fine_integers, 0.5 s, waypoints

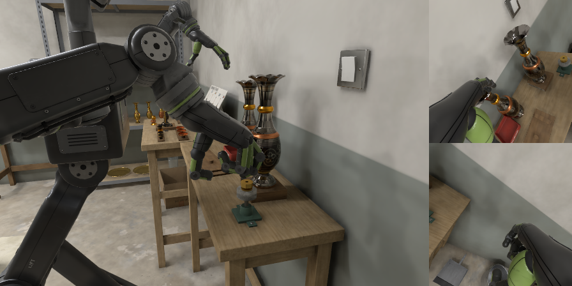R 285 -410 241, 0 0 -100, 99 -16 0, 26, tips 17 18 106, 16 76 108, 6 44 74, -10 40 66, -21 39 59. L 385 211 401, -3 1 -100, -87 50 3, 96, tips 15 28 113, 21 -122 114, 4 -122 115, -13 -123 111, -28 -118 91. Base. Camera 178 -793 429, 22 93 -30, 97 -23 -2
28488,-41038,24071,-23968,-20291,-66,2649,1653,1823,10624,1636,7571,10779,615,4373,7419,-960,3996,6565,-2110,3932,5922,38528,21072,40115,15691,-27013,-353,9600,1489,2830,11315,2124,-12223,11389,378,-12219,11521,-1250,-12281,11100,-2845,-11801,9141,0,0,0

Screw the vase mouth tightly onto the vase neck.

done
